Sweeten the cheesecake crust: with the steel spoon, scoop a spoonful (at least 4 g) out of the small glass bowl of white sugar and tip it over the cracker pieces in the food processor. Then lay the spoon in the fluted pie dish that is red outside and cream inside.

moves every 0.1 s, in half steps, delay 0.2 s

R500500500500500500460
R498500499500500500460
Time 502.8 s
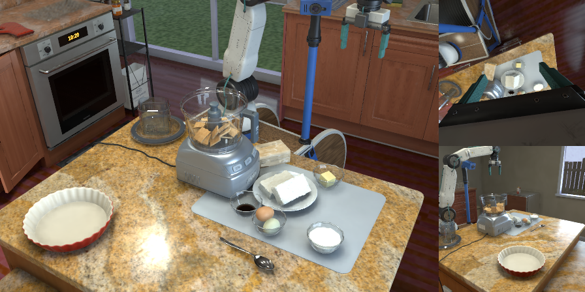C533 R602632578500600500576500434110

R494504495500502500460
R484512485500508500500
R471520472498512499460
R455532460498518499460
R444540448499522502481
R437546441499524502500
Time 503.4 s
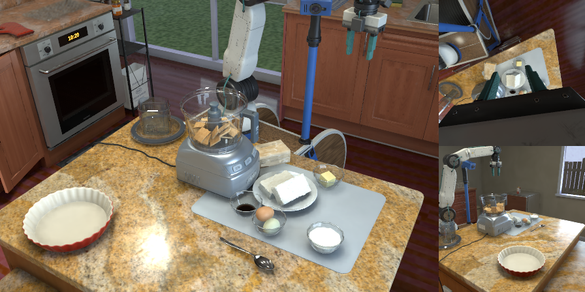C533 R597636573500600499571499429031

R436548439497526500500
R437546441497528500500
R438546439497528500500
R438544439497526500500
R437542441497526500500
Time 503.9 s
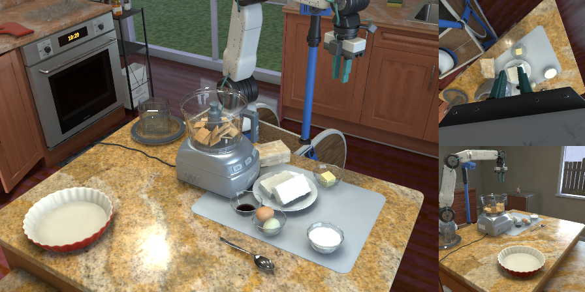C533 R580649557500600498551499414024

R439544442497526500500
R440544440497526500500
R440544440499526502500
R442544442499526502500
R443544443497526500500
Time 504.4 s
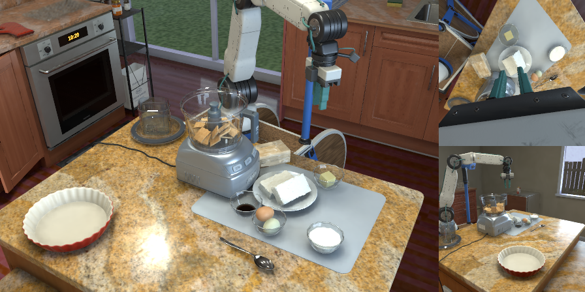C533 R563661540499600497528497404024

R443542443497526500500
R444542441497526500500
R444544441497528500500
R446544442497528500500
R449544442497526500500
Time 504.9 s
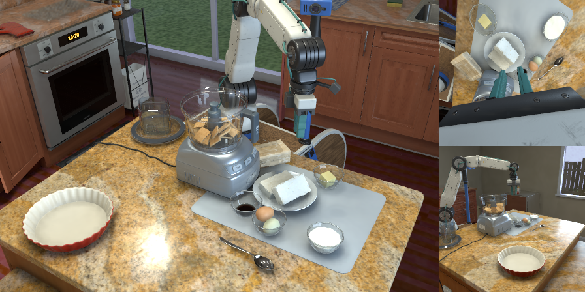C533 R547673524498600496503496400024

R449546445498526499500
R449548445497526500500
R450550443499526502500
R453550443497526500500
R454554446497526500500
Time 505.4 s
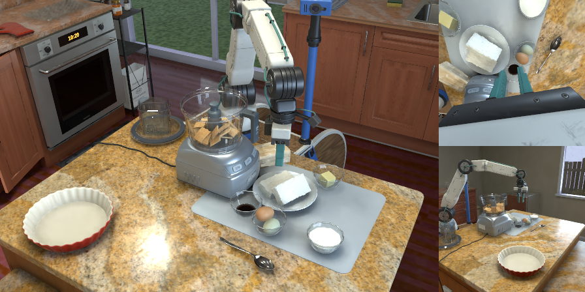C533 R533686508497600495477494403024

R455554447497526500500
R456556445497526500500
R456554445497526500500
R458554444499526502500
R459556445499526502500
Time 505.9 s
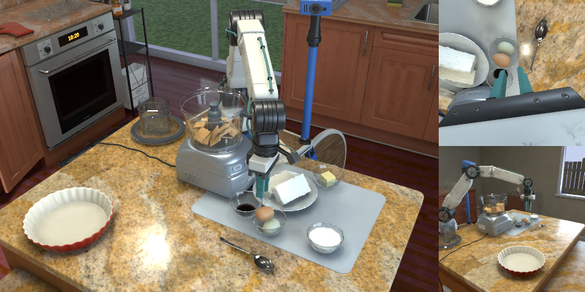C533 R520701493496600494453493412024

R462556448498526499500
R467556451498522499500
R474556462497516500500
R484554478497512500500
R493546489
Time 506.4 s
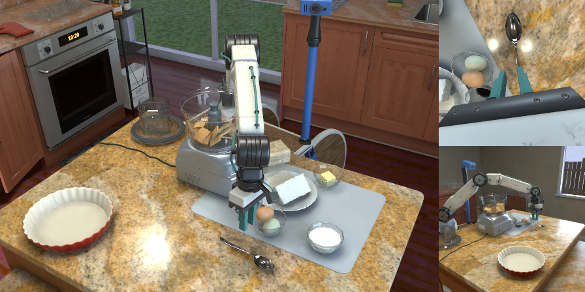C533 R510717478495600494434492425024

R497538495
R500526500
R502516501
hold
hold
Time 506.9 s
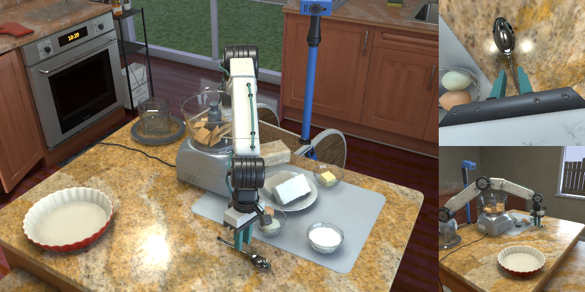C533 R508727476494600494432492428024

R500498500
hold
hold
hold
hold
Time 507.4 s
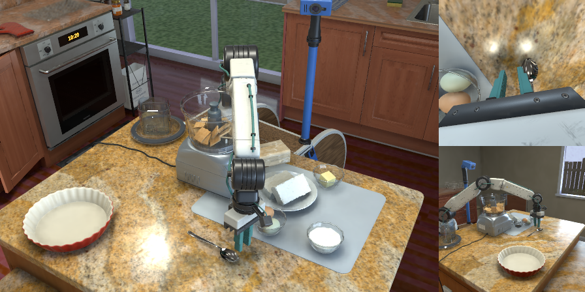C533 R508728476494600494432492427024

hold
R492500501499502502495
R480500502499502504500
R461498505499500507500
R445498505498500509500
R438498508497502510500
R444502507498502509500
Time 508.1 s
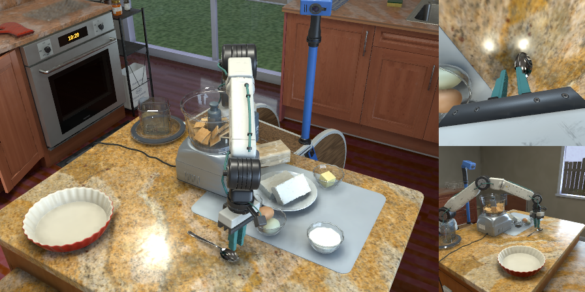C533 R500727476490599493432487428019

R461508505498502506500
R480514502
R496512502
R497508500
R500504500
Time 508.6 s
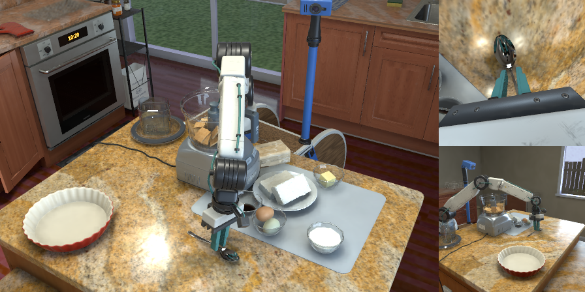C533 R491730478485598491431483429019

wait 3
R500500500500500500481
hold
hold
R500498500
hold
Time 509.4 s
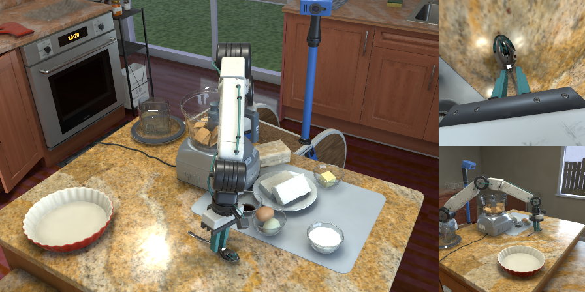C533 R491730478485598491431483429014

hold
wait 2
R506500499
R514500498
R530500498
R545498497
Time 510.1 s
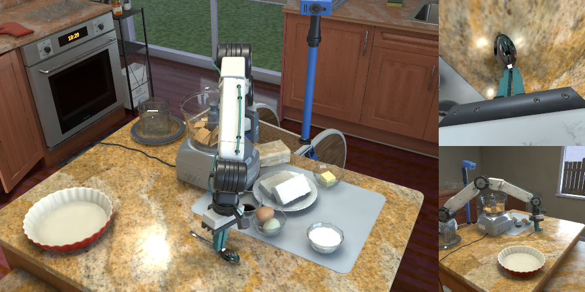C533 R493730477485598491431483429006

R555498495
R558500494
R556500496
R551498497
R535498497
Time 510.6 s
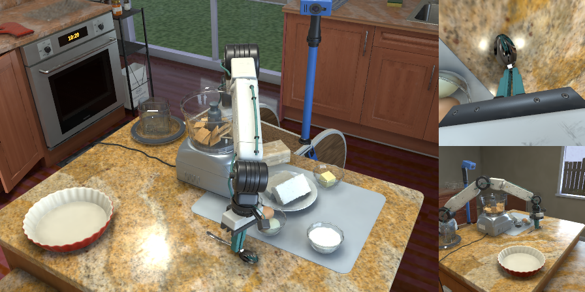C533 R507730476485598491431483429006

R520500498
hold
hold
R500498500
hold
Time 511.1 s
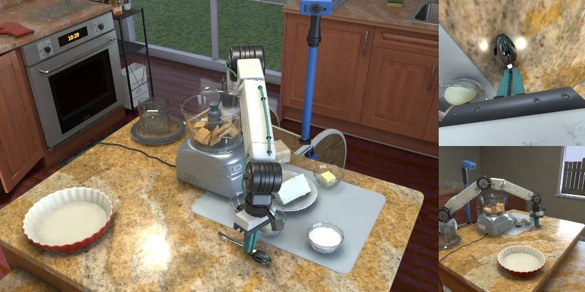C533 R512730476485598491431483429006

hold
hold
R500500500500500500518
hold
hold
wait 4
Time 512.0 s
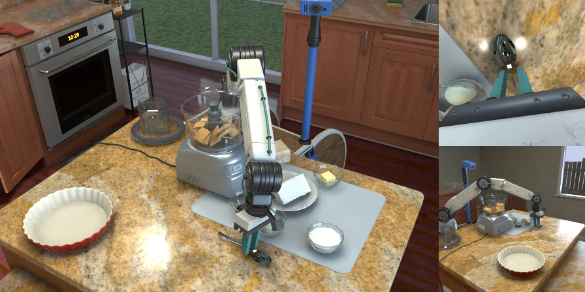C533 R512730476485598491431483429024

hold
R498500503
R495502506501500498500
R487504513502500494500
R481508518502500491500
R480508520502500491500
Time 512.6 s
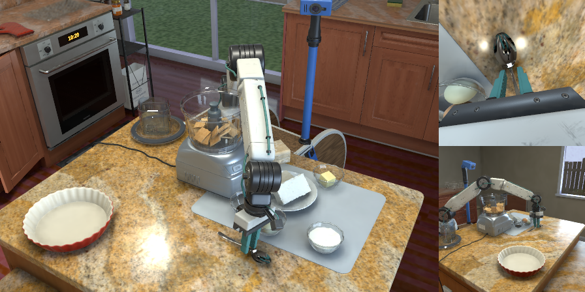C533 R512731476486599492431484429024

R482508519502500491500
R486504515502500491500
R494502508
R498502503
hold
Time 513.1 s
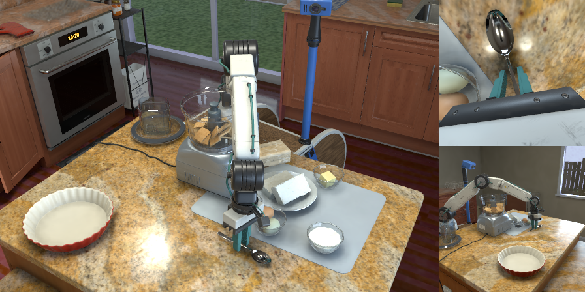C533 R507732481494600493430491429024

hold
hold
R500500500500500500476
hold
hold
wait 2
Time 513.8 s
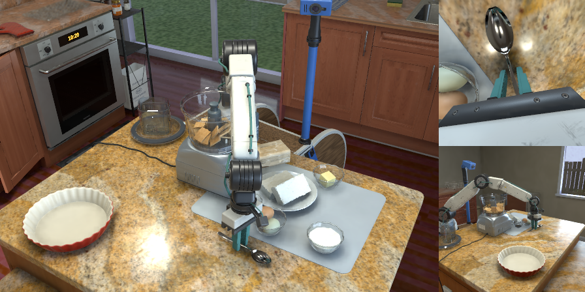C533 R507732481494600494430491429007

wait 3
R499494502
R500484500
R503466500502496504500
R503450500504494508500
R506436499506490515500
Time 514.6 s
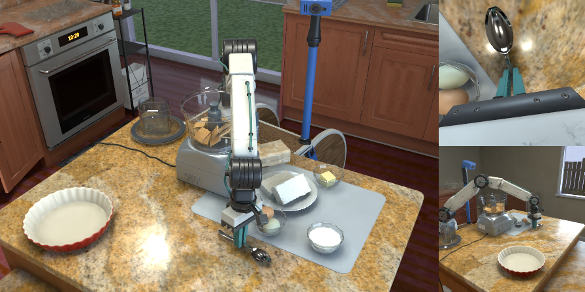C533 R507729481493600494431491428007

R510432497508484522500
R514430495510480526500
R514432495511480529500
R518434496511480529500
R519438495511480529500
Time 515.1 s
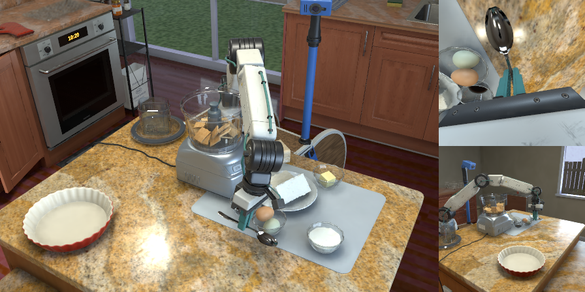C533 R510710480473596499445484418007

R522446494512480527500
R525454494512480527500
R529468495511480529500
R534482496511480529500
R538492497511480529500
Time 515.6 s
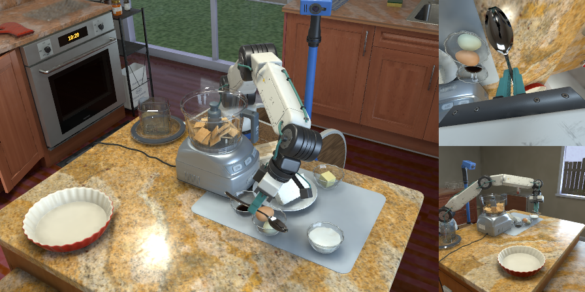C533 R516697479449586501467482407007

R541498496511478529500
R544496499511478529500
R547494499511480529500
R551486499512480527500
R551480499510480526500
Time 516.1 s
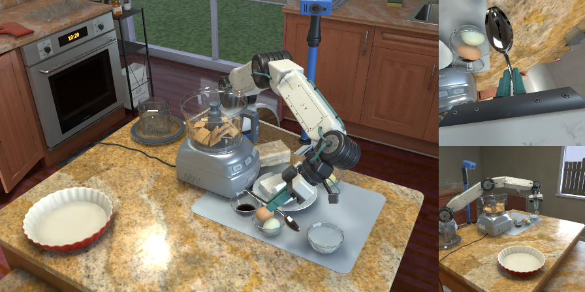C533 R528695478427569497491486401007

R548482500509484525500
R541490499507486521500
R528506499506490512500
R514516501503496505500
R506518499
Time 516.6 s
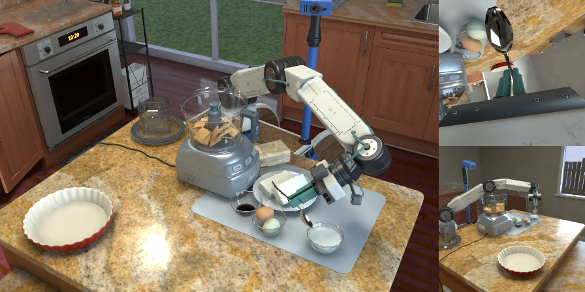C533 R540692478416554490508494401007

R503510500
R500504500
hold
hold
R502504501
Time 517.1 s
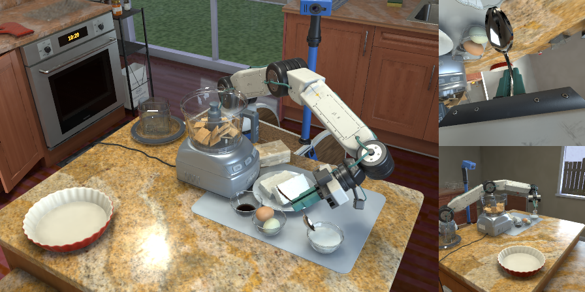C533 R541695478416553490508494400007

R506510502
R512522501
R516532500
R517536501
R517532501500500497500
R514530501499498492500
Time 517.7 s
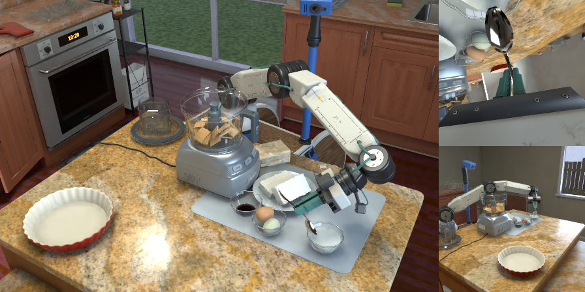C533 R543701478416553490508494400007

R510530500499500489500
R504526501500500484500
R502526501502500478500
R500524500500500474500
R498526499501500473500
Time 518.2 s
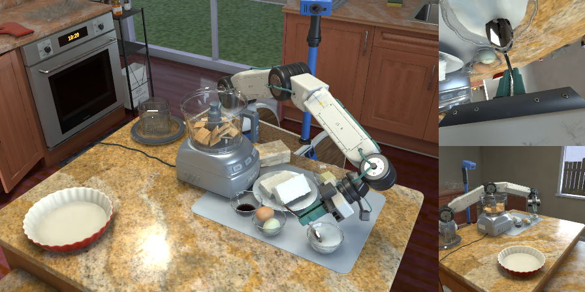C533 R546709478422561490508493401007

R497520500501500473500
R497518500500500474500
R500516500500500474500
R499518502500500474500
R500514500500500474500
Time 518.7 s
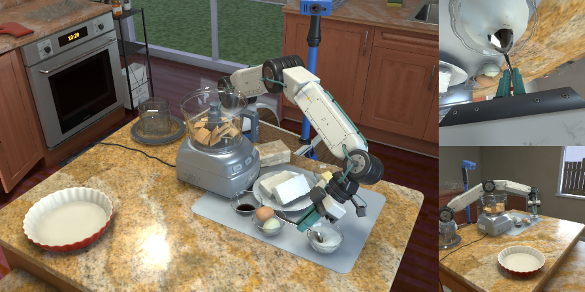C533 R546715478439579490506492400007

R500512500501500473500
R498510499501500473500
R500506500501500473500
R502506501501500473500
R502506501499500472500
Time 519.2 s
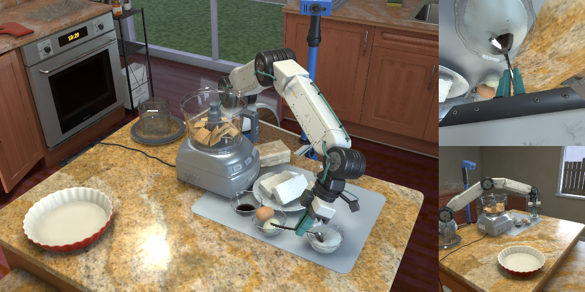C533 R546719478461591491504491400007

R500502500499500472500
R497500500501500470500
R497498500501500470500
R496496499501500470500
R497496500501498470500
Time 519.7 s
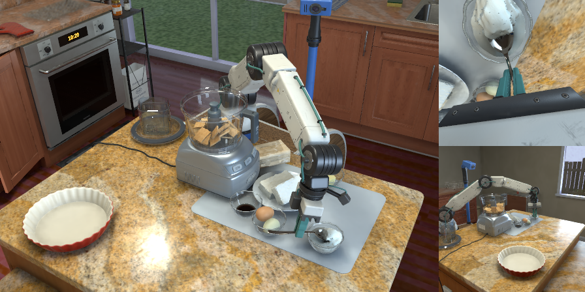C533 R546720478487599491501491400007

R497494500501500470500
R497494500500500474500
R499498502500500480500
R502498501500500487500
R500500500501500493500
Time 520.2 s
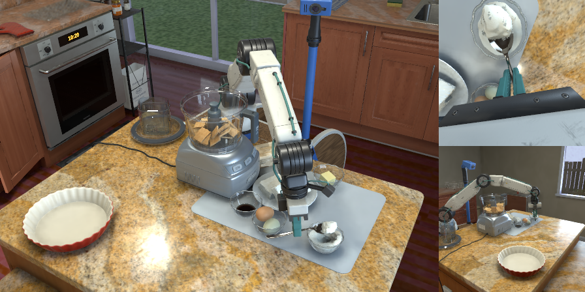C533 R545719478513599491499491400007

hold
hold
hold
hold
hold
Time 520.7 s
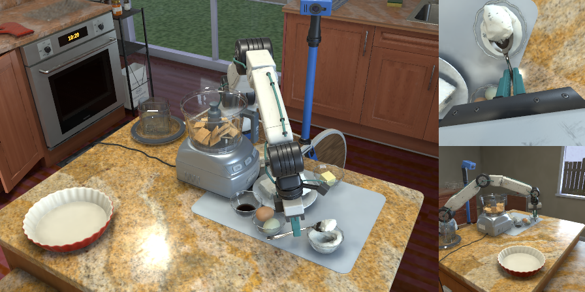C533 R545719478517598492499492400007

hold
R499496502
R496492502
R489482507
R480472512
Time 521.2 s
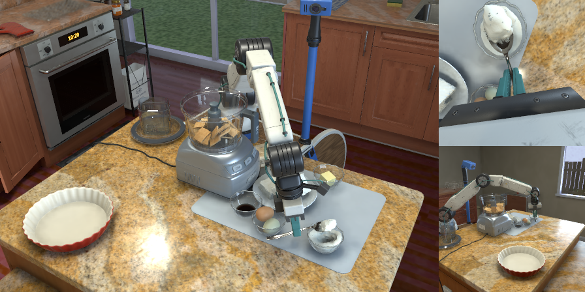C533 R545718478517598492499492400007

R470454519
R462442523500500503500
R453428527
R448422531
R444418532500500503500
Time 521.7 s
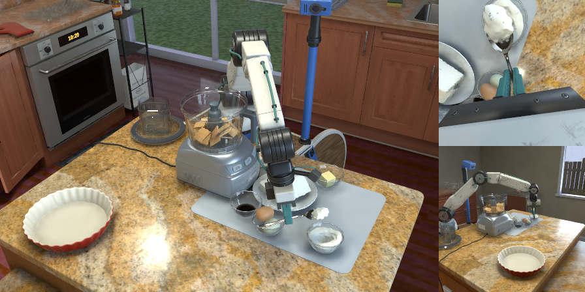C533 R537707483516598491499492400007

R447420532
R446420534
R444422535502500501500
R444424540500500503500
R442432541500500503500
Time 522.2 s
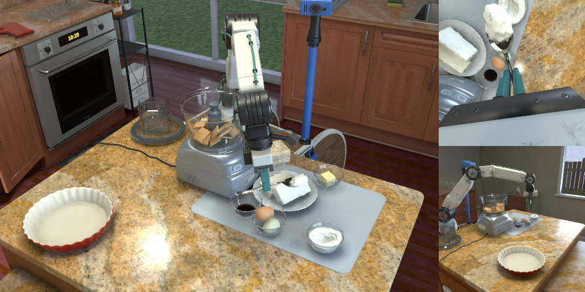C533 R522685492515599492499492400007

R439440546500500503500
R438450553
R435456561500500503500
R432462564
R433468567500500503500
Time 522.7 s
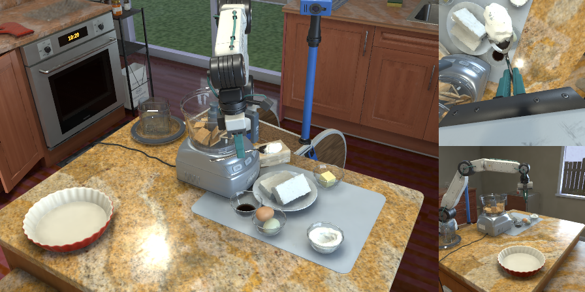C533 R505668505513599491499491400007

R431474568
R430476570500500503500
R429478571
R429480571502500504500
R429482571
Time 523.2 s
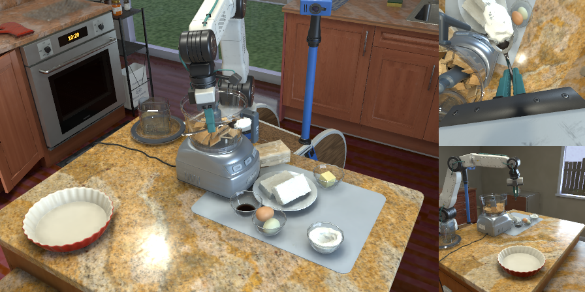C533 R486660524511599491500491400007

R429484571500500503500
R429484569500500503500
R436484562501500506500
R445484554501500511500
R458484541501500518500
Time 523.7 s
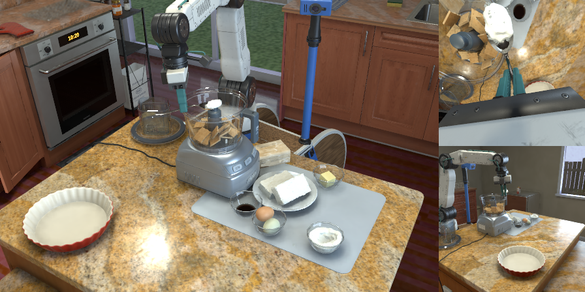C533 R466656543508599491500491400007

R471484528500500523500
R485480516501500528500
R494482508500500533500
R502482501498502534500
R504482501500502536500
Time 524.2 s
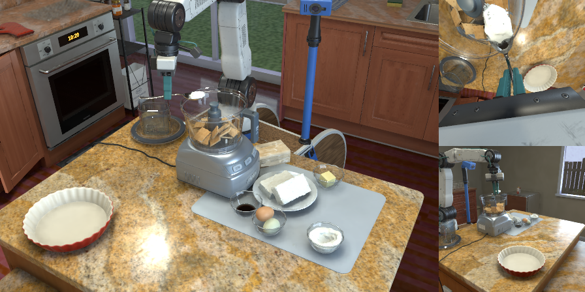C533 R457651551487599491502492400007

R507482501500500536500
R510482500499498537500
R510482500499500537500
R513484500500500536500
R516482500498500534500
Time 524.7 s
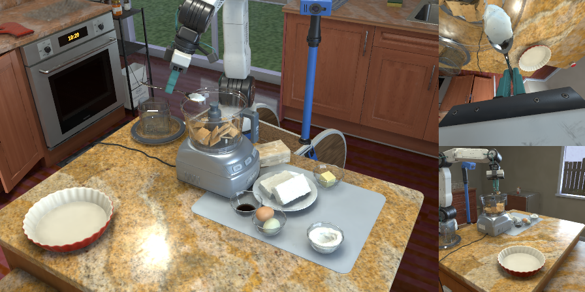C533 R459646552454588491505492400007

R517480501498500534500
R520482500500500536500
R523482500500500536500
R524482501500500536500
R524482501500500536500
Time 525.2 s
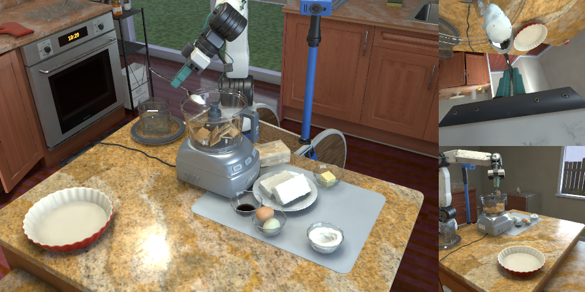C533 R464641552427568490507493400007

R524484501499500537500
R527488501499500537500
R528488499500500536500
R528488499500500536500
R526492500500500533500
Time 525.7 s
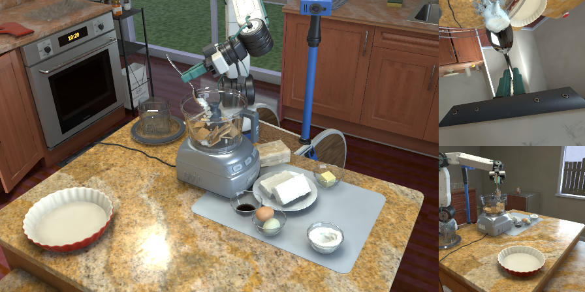C533 R471637552408539489510495401007

R523494500499500527500
R514496501499500517500
R509498502500500510500
hold
hold
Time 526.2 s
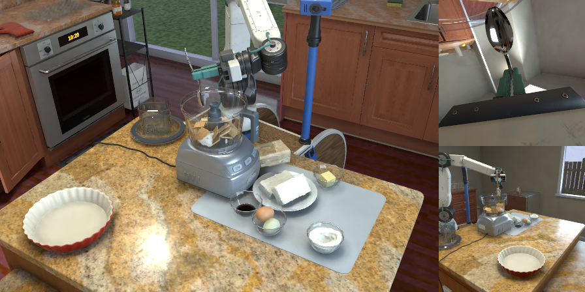C533 R477635552402515489511497401007

hold
R491496495500502497500
R476494492499502494500
R451488482497504485500
R425482472496506476500
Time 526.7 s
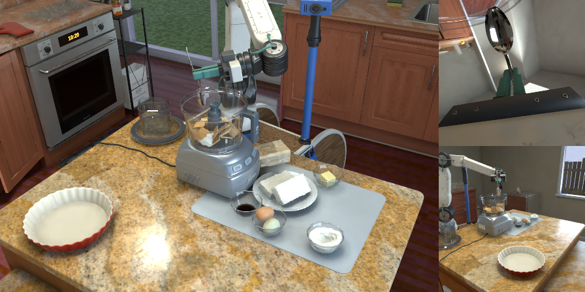C533 R475635551402516490510497401007

R409486464495506471500
R404494463492506468500
R403510462493508467500
R404524463493508467500
R407542466493508467500
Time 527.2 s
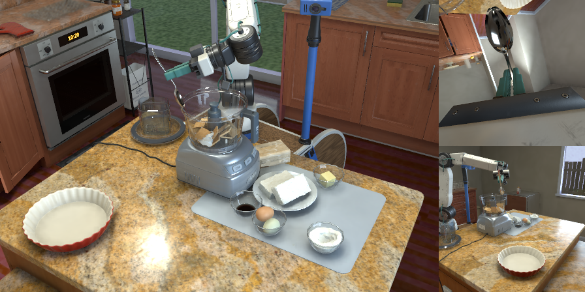C533 R453632543408539495502490400007

R415556469493508467500
R421568468493506467500
R424574471493506469500
R427578473493506469500
R431580474493508469500
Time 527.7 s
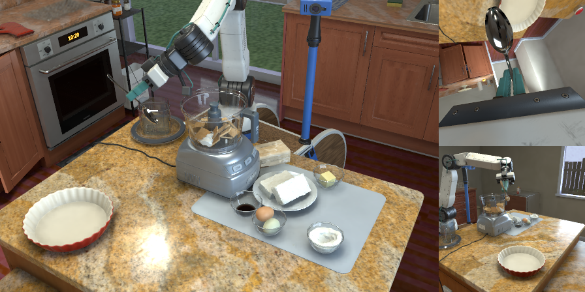C533 R429647533425566498490486402007

R433580475493508469500
R434584474493506469500
R439584475493506469500
R440586476494508472500
R442588477494508472500
